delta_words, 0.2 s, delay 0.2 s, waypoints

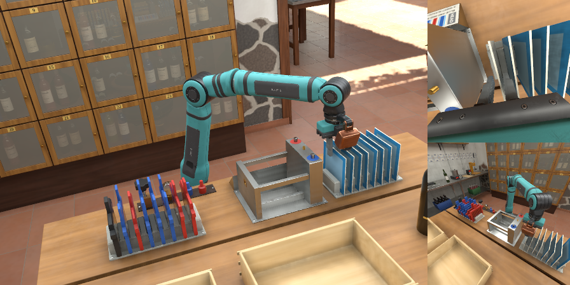R 334 779 1328, 0 100 0, 96 0 27, 20. Base. Camera 1829, -5 46 88, 99 12 0

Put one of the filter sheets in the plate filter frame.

R up 1 tipaway 0 close 20 B500501500
